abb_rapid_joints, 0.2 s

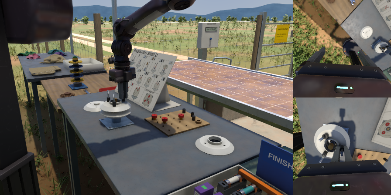R joints 83 42 -113 111 -65 -15 92, 383 -162 120, 0 0 -100, 90 -43 0, 13. L joints -25 136 32 104 -76 39 132, 462 317 443, 0 0 -100, 0 -100 0, 110. Torso joints 908. Base. Camera -511 -593 440, 89 32 -32, 34 -94 0
T_ROB_R: MoveAbsJ [82.9,42.0,-113.1,110.7,-65.4,-14.6,92.3], vmax, fine, tool0;
T_ROB_R: g_MoveTo 13.0;
T_ROB_L: MoveAbsJ [-25.2,136.1,32.0,104.4,-75.8,38.6,132.5], vmax, fine, tool0;
T_ROB_L: g_MoveTo 110.0;
Set_torso [908.5];
Set_base [0.0,0.0,0.0];

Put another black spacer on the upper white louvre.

T_ROB_R: MoveAbsJ [82.7,41.9,-113.2,110.4,-65.1,-14.7,92.0], vmax, fine, tool0;
T_ROB_R: g_MoveTo 24.0;
